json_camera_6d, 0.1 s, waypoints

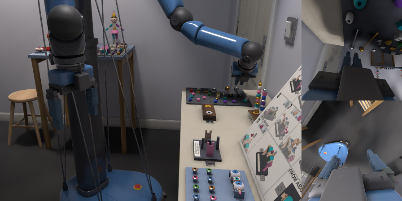R -184 39 661, 1 93 36, -61 29 -74, 94. L 385 -84 1166, 9 41 91, -99 -4 12, 12. Base. Camera 403, -1 -93 -36
{"right": {"position": [-0.184, 0.039, 0.661], "rotation": [0.795, 0.212, -0.568, -0.606, 0.286, -0.742], "gripper": 0.094}, "left": {"position": [0.385, -0.084, 1.166], "rotation": [-0.087, 0.912, -0.400, -0.992, -0.044, 0.116], "gripper": 0.012}, "base": [0.000, 0.000, 0.000]}

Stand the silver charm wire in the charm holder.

{"right": {"position": [-0.184, 0.039, 0.661], "rotation": [0.795, 0.212, -0.568, -0.607, 0.287, -0.742], "gripper": 0.094}, "left": {"position": [0.386, -0.064, 1.180], "rotation": [-0.083, 0.911, -0.404, -0.992, -0.038, 0.118], "gripper": 0.012}, "base": [0.000, 0.000, 0.000]}
